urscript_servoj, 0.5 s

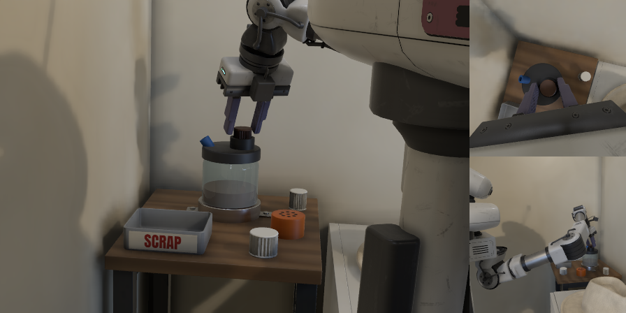R joints 46 108 -71 90 -89 90 45, 839 26 1006, 43 3 -90, 5 -100 -1, 39. Torso joints 485. Base. Camera -268 428 1221, 92 -32 -22, -32 -95 4
servoj([0.7983, 1.8870, -1.2460, 1.5681, -1.5535, 1.5656, 0.7775])
rq_move(165)
set_torso([0.485])
set_base([0.000, 0.000, 0.0000])

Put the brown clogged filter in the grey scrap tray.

servoj([0.7974, 1.8874, -1.2469, 1.5678, -1.5540, 1.5660, 0.7801])
rq_move(179)
